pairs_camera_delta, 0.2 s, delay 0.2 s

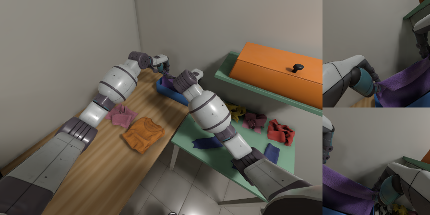R 201 -142 785, 19 33 93, 61 -78 15, 0, tips 21 44 153, 30 63 155, 7 62 153. L 28 -244 855, 28 38 88, -57 81 -17, 0, tips 22 -45 154, 29 -67 155, 5 -60 154. Base. Head -7 51. Camera 694, 0 -63 -78

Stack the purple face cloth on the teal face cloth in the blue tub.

R: position x=+12 y=-3 z=+23 rotation rx=+0.1 ry=+0.0 rz=+0.0 thumb thumb_x=+6 thumb_y=+37 thumb_z=-16 index index_x=-1 index_y=-26 index_z=-12 middle middle_x=+0 middle_y=-9 middle_z=-5 | L: position x=+11 y=-3 z=+24 rotation rx=+0.2 ry=+0.0 rz=+0.0 thumb thumb_x=+3 thumb_y=-37 thumb_z=-17 index index_x=-1 index_y=+26 index_z=-12 middle middle_x=+3 middle_y=+11 middle_z=-6 | base forward=+0 left=+0 turn_left=+0.0
